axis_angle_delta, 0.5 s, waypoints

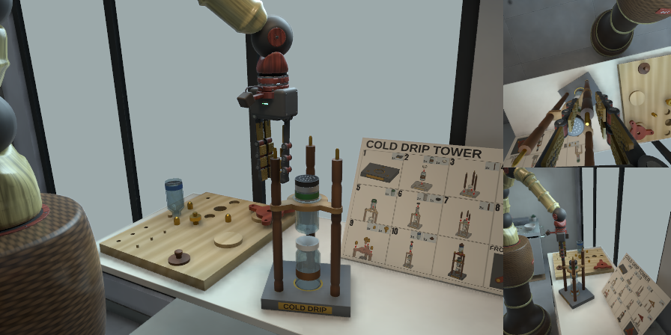R 508 -299 1123, 0 0 -100, -9 100 0, 36. Base. Camera -122 -916 1403, 64 71 -29, 73 -68 -4

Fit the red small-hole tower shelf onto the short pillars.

position: 0.4 0.4 7.3; rotation: -0.01 -0.13 0.99 0.5
base: 0.0 0.0 0.0
